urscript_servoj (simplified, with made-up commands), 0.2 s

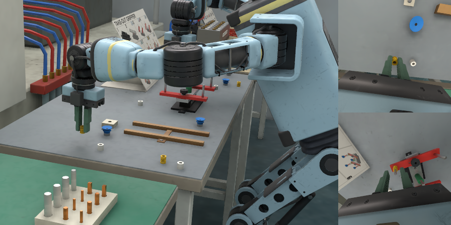R joints 134 33 -99 119 -80 83 4, 417 -103 126, 0 0 -100, -99 17 0, 30. L joints 116 63 -91 83 88 -85 -76, 550 459 51, 1 1 -100, -99 11 -1, 15. Torso joints 369. Base. Camera -25 1723 581, 23 -92 -32, -96 -27 6
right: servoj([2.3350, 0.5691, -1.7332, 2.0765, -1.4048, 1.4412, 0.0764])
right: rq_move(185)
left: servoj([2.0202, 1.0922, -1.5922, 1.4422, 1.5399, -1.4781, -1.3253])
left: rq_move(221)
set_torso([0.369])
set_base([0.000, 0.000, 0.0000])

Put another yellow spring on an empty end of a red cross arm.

right: servoj([2.3604, 0.7151, -1.7198, 2.1506, -1.3819, 1.4815, 0.0088])
left: servoj([2.0405, 1.0463, -1.5832, 1.5521, 1.5396, -1.5125, -1.1713])
left: rq_move(235)
